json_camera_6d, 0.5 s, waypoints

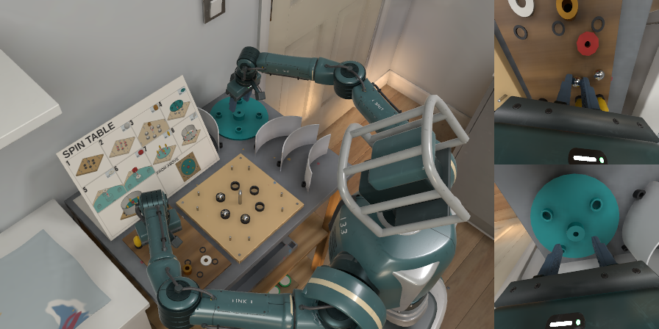R -25 -203 1668, -15 50 85, -68 58 -46, 56. L -233 222 1404, -2 61 79, -89 35 -29, 18. Base. Camera 1282, 2 -60 -80
{"right": {"position": [-0.025, -0.203, 1.668], "rotation": [0.719, 0.646, -0.255, -0.679, 0.576, -0.455], "gripper": 0.056}, "left": {"position": [-0.233, 0.222, 1.404], "rotation": [0.452, 0.715, -0.534, -0.892, 0.347, -0.290], "gripper": 0.018}, "base": [0.000, 0.000, 0.000]}

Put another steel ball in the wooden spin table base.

{"right": {"position": [-0.025, -0.203, 1.668], "rotation": [0.719, 0.646, -0.255, -0.679, 0.576, -0.455], "gripper": 0.056}, "left": {"position": [-0.222, 0.195, 1.387], "rotation": [0.452, 0.715, -0.533, -0.892, 0.348, -0.290], "gripper": 0.000}, "base": [0.000, 0.000, 0.000]}
